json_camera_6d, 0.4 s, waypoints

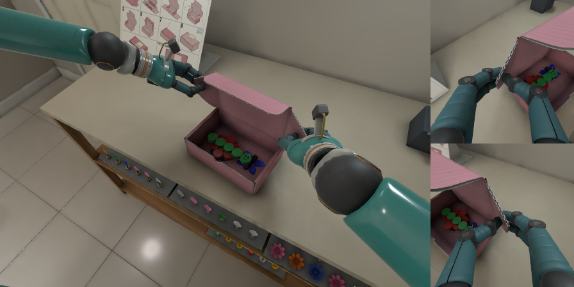R 185 -15 492, 11 -28 95, 99 -5 -12, 0, tips 0 -7 144, 12 5 145, -12 12 146. L -41 -158 601, 77 13 62, 26 83 -49, 0, tips 0 7 144, 12 -5 145, -12 -11 146. Base. Camera 1320, -4 -58 -81
{"right": {"position": [0.185, -0.015, 0.492], "rotation": [-0.079, -0.959, -0.271, 0.991, -0.047, -0.124], "gripper": 0.000, "thumb": [0.000, -0.007, 0.144], "index": [0.012, 0.005, 0.145], "middle": [-0.012, 0.012, 0.146]}, "left": {"position": [-0.041, -0.158, 0.601], "rotation": [0.583, -0.537, -0.610, 0.255, 0.833, -0.490], "gripper": 0.000, "thumb": [0.000, 0.007, 0.144], "index": [0.012, -0.005, 0.145], "middle": [-0.012, -0.011, 0.146]}, "base": [0.000, 0.000, 0.000]}

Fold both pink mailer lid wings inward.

{"right": {"position": [0.168, -0.008, 0.493], "rotation": [0.079, -0.941, -0.329, 0.952, 0.169, -0.256], "gripper": 0.000, "thumb": [0.000, 0.014, 0.132], "index": [0.012, -0.011, 0.136], "middle": [-0.012, -0.006, 0.137]}, "left": {"position": [-0.042, -0.141, 0.593], "rotation": [0.493, -0.675, -0.549, 0.497, 0.737, -0.459], "gripper": 0.000, "thumb": [0.000, -0.013, 0.132], "index": [0.012, 0.010, 0.137], "middle": [-0.012, 0.009, 0.137]}, "base": [0.000, 0.000, 0.000]}
